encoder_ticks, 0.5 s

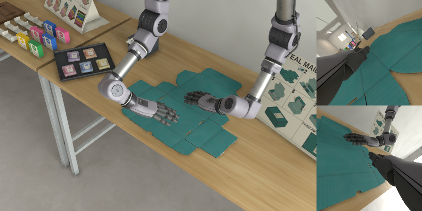R joints 12 -4 53 -152 98 43, 317 -52 882, -10 10 -99, -70 70 14, 30, tips 55 104 75, 30 144 97, 5 153 102, -20 145 98, -44 120 88. L joints -29 0 68 -120 66 42, 75 35 818, -3 -29 -96, 13 95 -29, 29, tips 55 -104 74, 30 -142 97, 5 -153 102, -20 -145 98, -44 -123 85. Torso joints 695. Base. Camera 1069 679 1915, -55 -50 -67, -68 73 0
2182,2007,2653,321,3159,2532,30,55,104,75,30,144,97,5,153,102,-20,145,98,-44,120,88,1716,2042,2816,686,2802,2522,29,55,-104,74,30,-142,97,5,-153,102,-20,-145,98,-44,-123,85,695,0,0,2048

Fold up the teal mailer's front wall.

2182,2007,2652,322,3157,2533,30,55,104,75,30,144,97,5,153,103,-20,145,98,-44,122,85,1751,2046,2746,781,2776,2507,29,55,-104,74,30,-142,97,5,-153,102,-20,-145,97,-44,-124,84,695,0,0,2048
